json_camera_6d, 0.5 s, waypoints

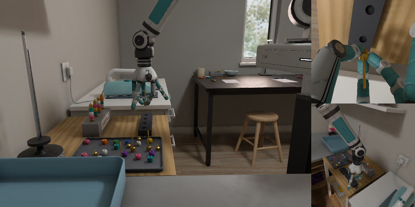R -43 -8 1000, 2 97 24, -74 -15 66, 9, tips 0 -12 146, 100 -32 140, 8 11 146, -7 10 146, -100 -32 140. Base. Camera 313, -2 -97 -24
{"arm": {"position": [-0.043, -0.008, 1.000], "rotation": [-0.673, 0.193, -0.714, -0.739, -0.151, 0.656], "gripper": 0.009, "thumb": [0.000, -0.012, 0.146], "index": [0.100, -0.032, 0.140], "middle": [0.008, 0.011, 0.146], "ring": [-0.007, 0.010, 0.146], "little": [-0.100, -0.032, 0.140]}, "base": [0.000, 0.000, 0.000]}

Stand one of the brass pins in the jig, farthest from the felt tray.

{"arm": {"position": [-0.042, 0.020, 1.007], "rotation": [-0.673, 0.193, -0.714, -0.739, -0.150, 0.657], "gripper": 0.000, "thumb": [0.000, 0.000, 0.139], "index": [0.100, -0.032, 0.141], "middle": [0.002, 0.003, 0.140], "ring": [-0.001, 0.002, 0.140], "little": [-0.100, -0.032, 0.141]}, "base": [0.000, 0.000, 0.000]}
